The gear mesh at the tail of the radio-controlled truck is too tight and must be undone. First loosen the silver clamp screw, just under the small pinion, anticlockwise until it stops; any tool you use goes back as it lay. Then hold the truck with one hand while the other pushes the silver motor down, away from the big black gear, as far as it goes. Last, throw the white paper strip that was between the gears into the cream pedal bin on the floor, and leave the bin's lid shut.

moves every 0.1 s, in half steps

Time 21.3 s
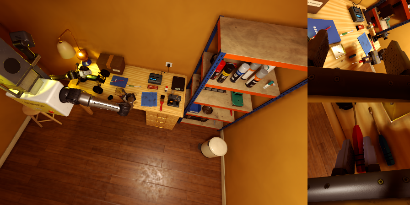C564 R423855442429561534548508587018e449771368 L347800488588521543545432442094e225800457

R474456516484528521500 L534534472478500526500
R472464517484530521500 L532534471478500528500
R473466519484530521500 L529534470478500528500
R473466519484530521500 L524534467481500529500
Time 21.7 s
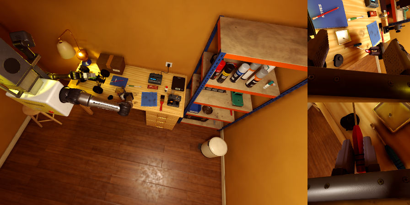C564 R418847446428555542563525574018e451766367 L354807482581543539558434452094e234797463

R475468518484528521500 L519534465484500530500
R473466519484528521500 L512532465486500531500e541482523
R473466519486530518500 L509532467487502533500
R473466519486530518500 L503530469489502532500
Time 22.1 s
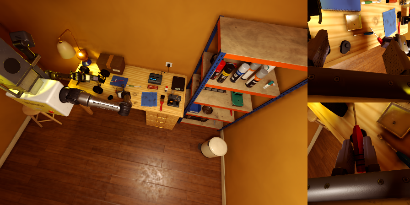C564 R412841450431551552572542556018e452763365 L356814475569564533571444458094e242794468

R472468517484528521500 L499528470491500533500
R475466518484528521500 L493526471493500533500
R475466518484530521500 L490522474496500534500
R475466518486528518500 L486522475498500533500
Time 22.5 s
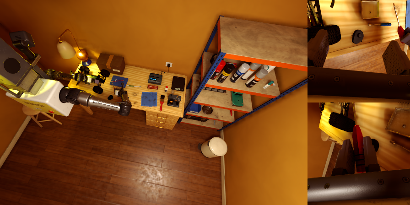C564 R407834453435547560574558534018e453760365 L354819469553580530583460460094e249792470

R476470516486526518500 L485518478497500531500
R480472516489524517500 L487516482497500527500e527488509
R482476513490522514500 L488512485498498522500e524488508
R485480510492518512500 L489512487499498520500
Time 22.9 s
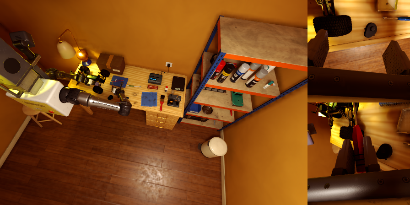C564 R403828456441545566571568517018e453759364 L352823466537588529589475461094e255790471

R488484509493514509500 L491508488499500515500
R493492505496508506500
L499502498
L500502500501500502500
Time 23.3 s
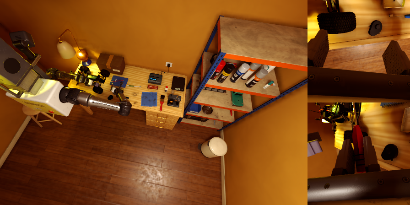C564 R401827457443545568570571512018e453758364 L351823464533590529590480461094e257790471

hold
hold
hold
B500503499
B500510496
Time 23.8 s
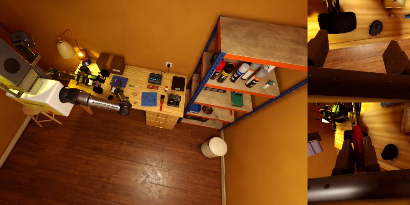C564 R401827457443545568570571512018e453758364 L351823464532590529590481461094e257790471

B500518493
B500526491
B500534489
B500541486
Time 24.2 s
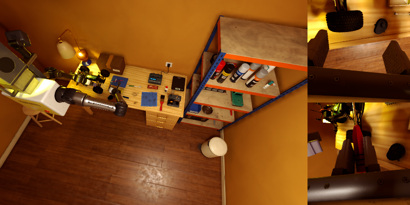C564 R394827456444545570570571510018e443758362 L344823465533590528589481459094e250790474

B499548483
B498553481
B497559479
B497563478
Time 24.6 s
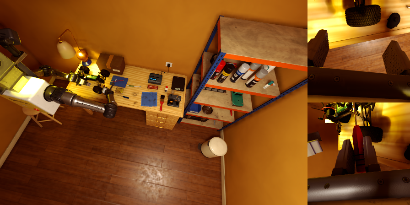C564 R377827455448545572571571506018e421758358 L327823466534590527587481454094e234790481

B495567477
B493571475
B492574474
B491575474
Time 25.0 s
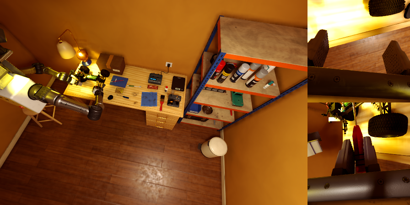C564 R353827453453545576571571501018e391758354 L304824468536590524583481448094e213790489

B489575474
B488575473
B487574473
B485572474
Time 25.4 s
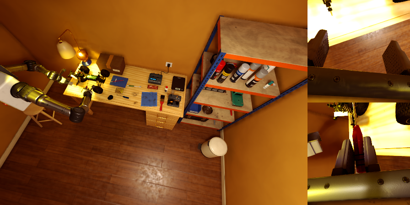C564 R327827451459545579571571496018e357758349 L279823469538590521579481442094e190790497

B484569476
B484566477
B485561478
B485556479
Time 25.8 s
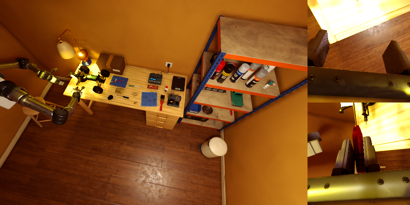C564 R303827448465545582570571491018e326758344 L256824470539590519575481437094e169790503

B485550481
B486544484
L500500500 B488538486
R503498501 B489531488
